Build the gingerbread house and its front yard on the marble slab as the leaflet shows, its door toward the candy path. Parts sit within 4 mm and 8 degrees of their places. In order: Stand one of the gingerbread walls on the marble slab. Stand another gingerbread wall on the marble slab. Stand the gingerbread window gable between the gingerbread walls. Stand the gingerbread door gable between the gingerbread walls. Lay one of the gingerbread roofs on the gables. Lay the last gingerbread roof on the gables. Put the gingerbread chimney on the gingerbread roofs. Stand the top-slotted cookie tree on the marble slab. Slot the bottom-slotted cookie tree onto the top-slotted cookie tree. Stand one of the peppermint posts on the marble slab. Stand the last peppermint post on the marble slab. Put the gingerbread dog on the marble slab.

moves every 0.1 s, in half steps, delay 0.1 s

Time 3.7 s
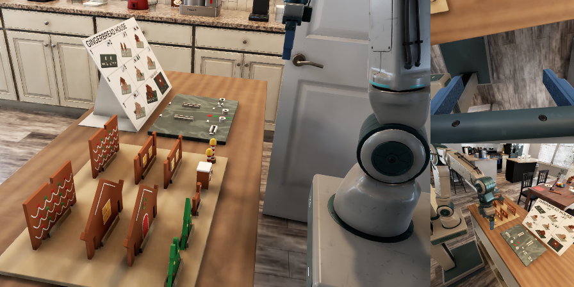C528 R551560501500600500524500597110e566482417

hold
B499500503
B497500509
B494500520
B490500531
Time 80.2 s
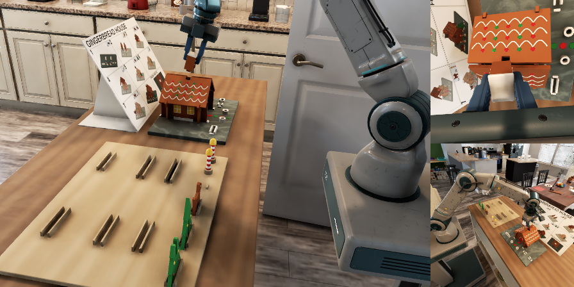C528 R484581540477597505596524482029e556502474

R500500500
R500502500
R500510500
R498518499
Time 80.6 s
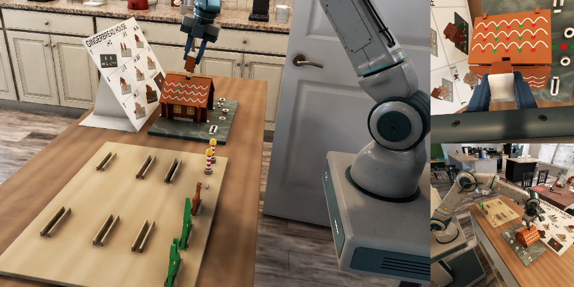C528 R484581540477597505596524482029e555502474

R498520499
R500516500
R504508498
hold
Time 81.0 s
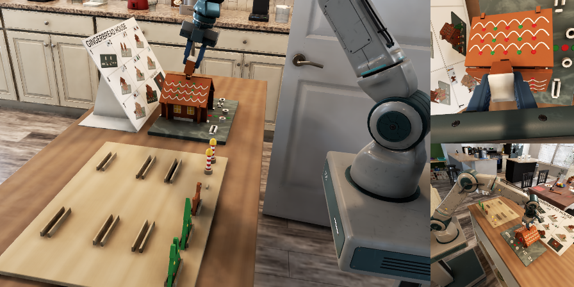C528 R484584540477597505596524482029e555503475

R500500500498500489500
R494502501495500474500
R489508502494500465500
R489512502495500466500
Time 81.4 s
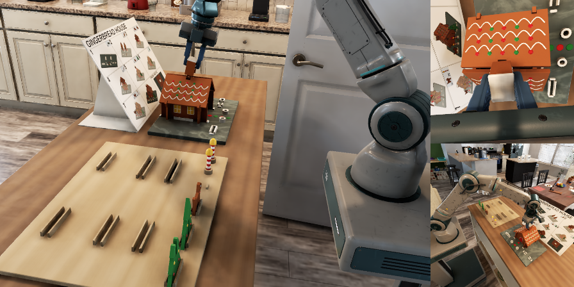C528 R484585540485599503597516482029e551506476

R494512501497500480500
R499514502499500492500
R502514501
R500512500
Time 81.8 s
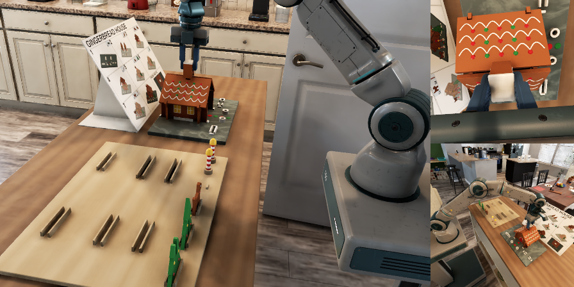C528 R483587541500600500598500482029e544514478

hold
hold
R500500500
hold
R500500500500500500515
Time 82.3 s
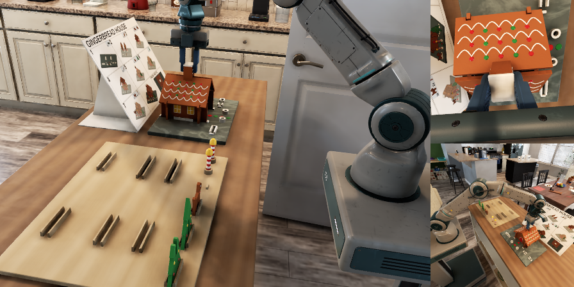C528 R483589541500600500598500482029e543514478

hold
hold
hold
R500498500
R500482500
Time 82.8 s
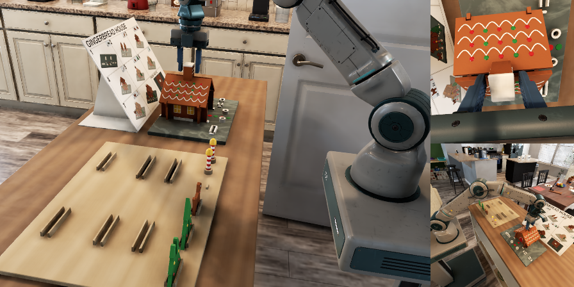C528 R483589541500600500598500482044e543514478

R500464497
R500448483
R502448461
R503466430
